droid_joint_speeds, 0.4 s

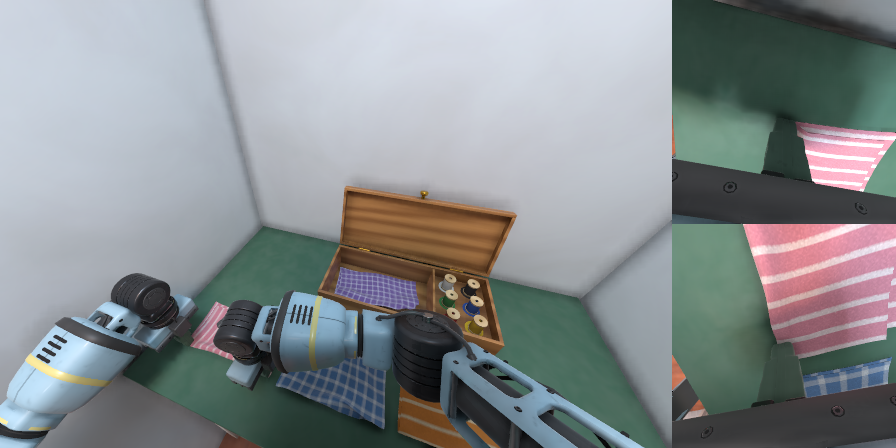R joints 75 -15 -89 70 57 -88 14, 355 165 14, 1 0 -100, 95 -32 1, 0. L joints 31 42 -15 101 46 -100 90, 425 386 14, 2 -2 -100, 94 -33 2, 0. Torso joints 476. Base. Head 0 38. Camera 152 -1 609, 79 0 -62, 0 -100 0

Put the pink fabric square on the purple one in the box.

[0.00, 0.00, 0.00, -0.01, 0.01, 0.00, -0.01, 0.76, 0.01, 0.00, -0.01, 0.00, -0.01, -0.01, 0.00, 0.77, 0.000, 0.000, 0.000, 0.000, 0.00, 0.00]
